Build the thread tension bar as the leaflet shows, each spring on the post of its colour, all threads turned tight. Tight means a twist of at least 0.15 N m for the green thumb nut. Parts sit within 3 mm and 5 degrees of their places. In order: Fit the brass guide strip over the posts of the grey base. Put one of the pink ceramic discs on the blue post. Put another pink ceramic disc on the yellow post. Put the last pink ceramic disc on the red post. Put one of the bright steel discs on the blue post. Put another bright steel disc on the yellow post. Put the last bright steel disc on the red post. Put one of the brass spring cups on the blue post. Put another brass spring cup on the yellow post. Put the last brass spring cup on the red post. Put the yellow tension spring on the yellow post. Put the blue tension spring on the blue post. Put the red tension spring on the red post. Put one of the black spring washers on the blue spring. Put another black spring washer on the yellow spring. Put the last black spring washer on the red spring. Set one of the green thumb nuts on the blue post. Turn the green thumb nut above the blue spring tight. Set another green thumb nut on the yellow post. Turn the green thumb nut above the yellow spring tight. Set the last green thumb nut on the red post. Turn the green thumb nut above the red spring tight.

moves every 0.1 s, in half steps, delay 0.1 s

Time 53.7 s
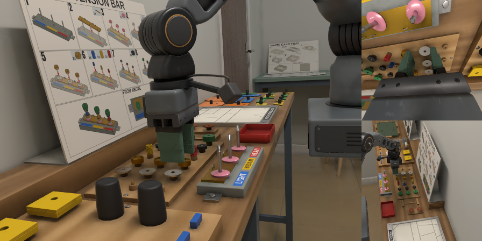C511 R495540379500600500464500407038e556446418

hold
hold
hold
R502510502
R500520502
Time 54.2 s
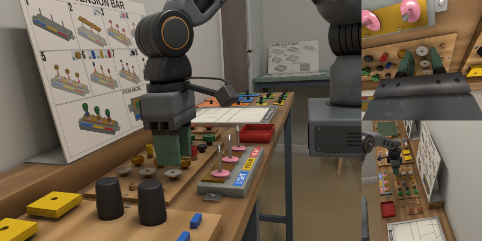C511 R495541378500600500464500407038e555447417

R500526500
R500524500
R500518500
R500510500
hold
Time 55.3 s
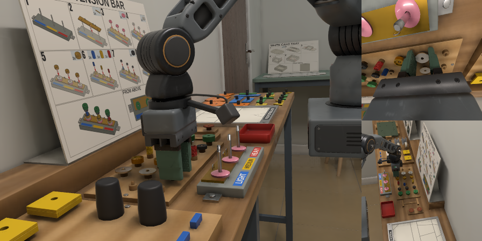C511 R494547378500600500464500407029e553450416

hold
hold
R500500500500500500490
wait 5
R502484500
R504464501
R513444496
R526434491
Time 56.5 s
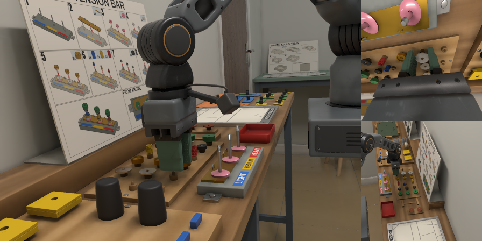C511 R495542378500600500464500407029e554448417

R550446483
R570468476
R568486476
R550496483
R532500490
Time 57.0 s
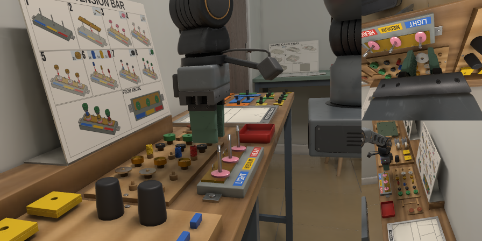C511 R510532373500600500464500407029e565438418

R517500495
R507500497
hold
hold
R500508500
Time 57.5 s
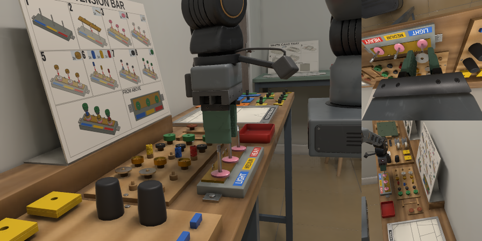C511 R514532372500600500464500407029e568436418

R500518500
R500530500
R500536502
R500542502
R500542500
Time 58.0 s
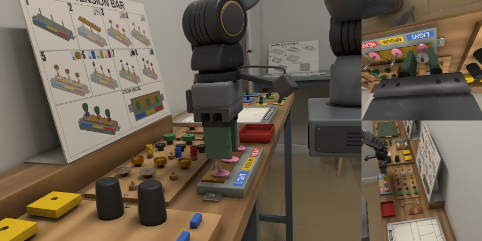C511 R514539372500600500464500407029e566439416

R500530500
R500516500
R500506500
R500502500
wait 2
R500500500500500500510
hold
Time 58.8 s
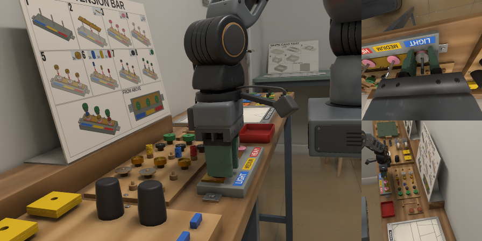C511 R514545372500600500464500407029e563442414

hold
hold
hold
hold
R500488500
R496478501
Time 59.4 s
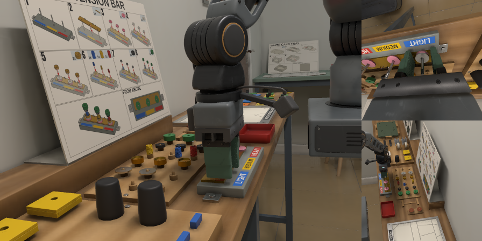C511 R514545372500600500464500407039e563442414

R478480508
R458488517
R439494523
R423496528
R417500531
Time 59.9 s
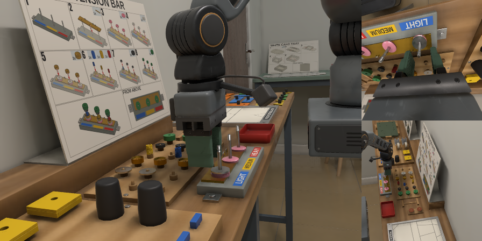C511 R505541375500600500464500407039e560443416

R419500530
R434500524
R454502518
R471500511
R484500507
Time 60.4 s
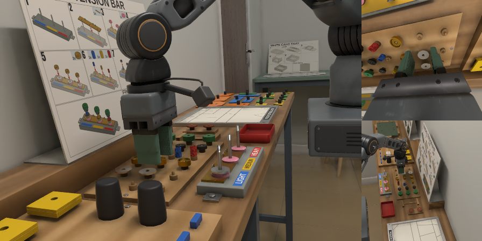C511 R486541382500600500464500407039e550452419

R493500503
hold
hold
R500510498
R500520498
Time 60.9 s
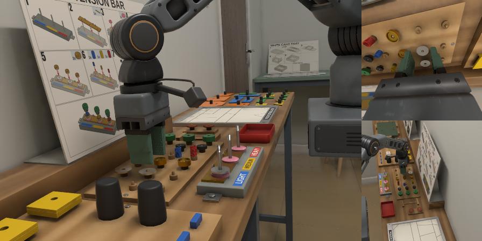C511 R483541383500600500464500407039e549453419

R500524500
R502524502
R500518500
R500510500
R500504500
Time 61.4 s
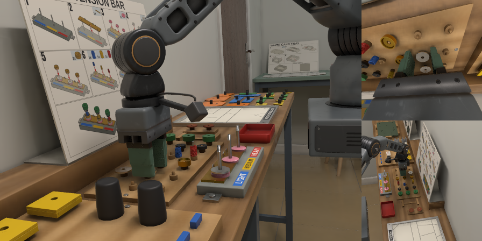C511 R483547383500600500464500407039e548456418

hold
hold
R500500500500500500483
hold
hold
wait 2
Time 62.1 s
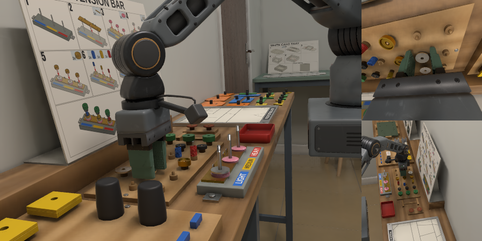C511 R483547383500600500464500407030e548456418

hold
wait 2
R502482500500500500490
R506462501
R524444504
R548436507
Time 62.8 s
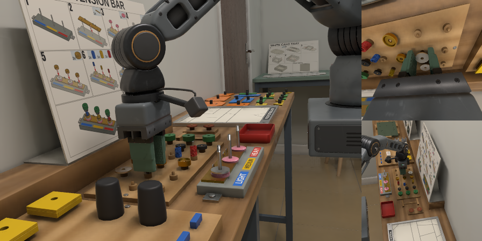C511 R484543383500600500464500407029e549453419

R573448510
R591470513
R599486514
R597494516
R585498514
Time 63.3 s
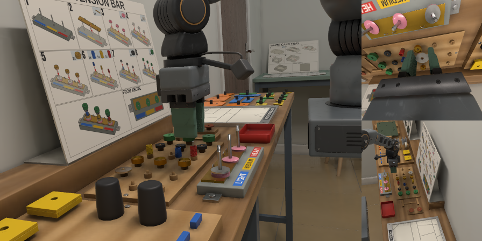C511 R504532386499600500464500407029e564436423

R563500510
R540500505
R522500502
R508500501
hold
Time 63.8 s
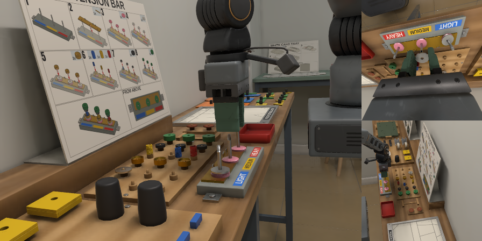C511 R520532388500600500464500407029e573429426

hold
R500510500
R500520500
R500528500
R500536502
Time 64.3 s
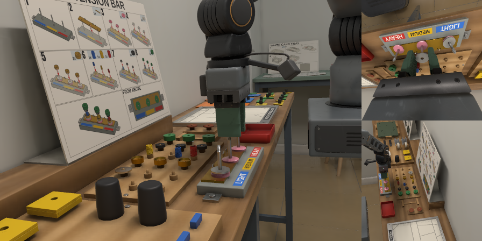C511 R520535388500600500464500407029e572430426

R500542502
R500542500
R500530500
R500516500
R500506500
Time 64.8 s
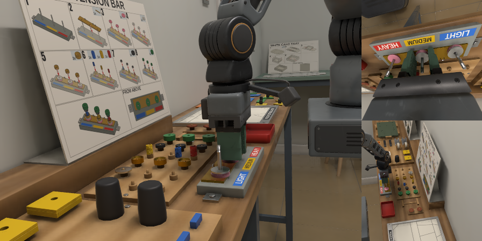C511 R520545388500600500464500407029e567434422

R500502500
hold
hold
R500500500500500500510
hold
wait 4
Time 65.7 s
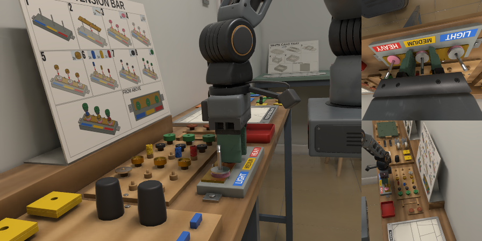C511 R520545388500600500464500407038e567434422

hold
hold
R500488500
R494478501
R474480499
R449488499
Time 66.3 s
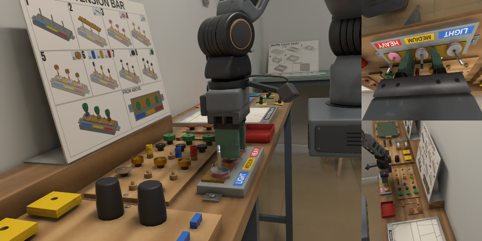C511 R518542388500600500464500407039e568433423

R427494499
R411496500
R400500500
R397502497
R401502498
